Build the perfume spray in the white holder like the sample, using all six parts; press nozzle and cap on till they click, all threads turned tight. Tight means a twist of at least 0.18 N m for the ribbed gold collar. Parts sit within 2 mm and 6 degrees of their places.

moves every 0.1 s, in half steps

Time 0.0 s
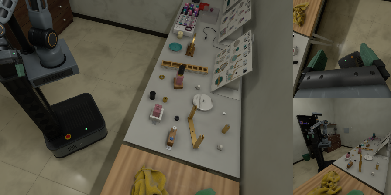C553 R356661393518576437402508481094e366597503

hold
B503500497
B510500490
B520500480
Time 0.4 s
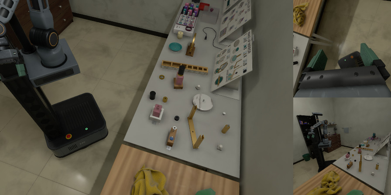C553 R357661394517576437402509483094e368597503

B530499470
B538499460
B547498452
R500500500 B554497446
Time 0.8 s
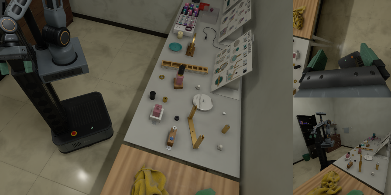C553 R362661402509576435400509496094e385597508

B560497441
B564496438
B566496434
B568496432
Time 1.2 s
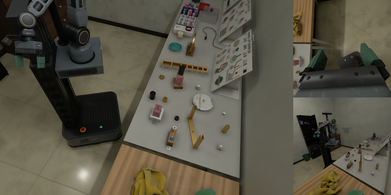C553 R373661412496576435402508515094e416597512

B568496434
B567496434
B564496437
B559496443
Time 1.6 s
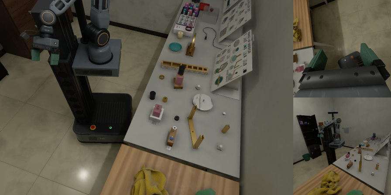C553 R387661420483576437406508534094e448597510

B552497449
B545498457
B538498465
B529499473
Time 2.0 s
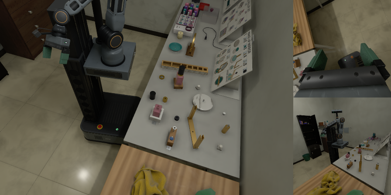C553 R396661424475576439412508546094e471597504

B518499483
R498500499 B508499493
hold
hold
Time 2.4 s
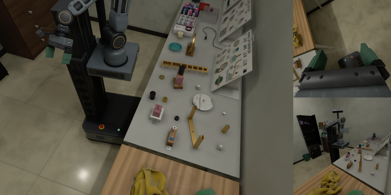C553 R398661424474576440412508548094e476597503

hold
hold
R508504495503492502500 B500500500
R516510489508484507500
R525514482510476511500
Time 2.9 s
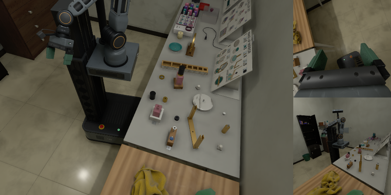C553 R400662423476577440410505543094e475597503

R531518479512470512500
R541524476517458515500
R553528471521448520500
R557530472519444523500
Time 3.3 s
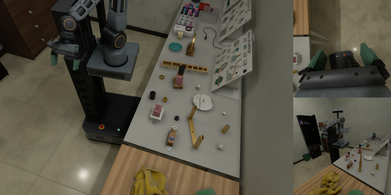C553 R409667417484581444401490513094e471597503

R558528474519442523500
R558528477517442522500
R558528477517442522500
R558528481515442521500
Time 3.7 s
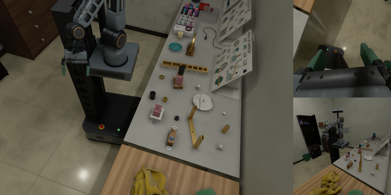C553 R422674412492587451409474468094e467596502

R559524484515442521500
R558524489513442522500
R558524489513440522500
R556524492513440522500
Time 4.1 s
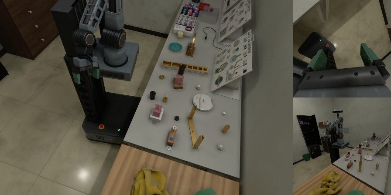C553 R434679409498591458437466430094e463595500

R555524494511442521500
R556524497511442521500
R555522498511440521465
R555522498509440520500
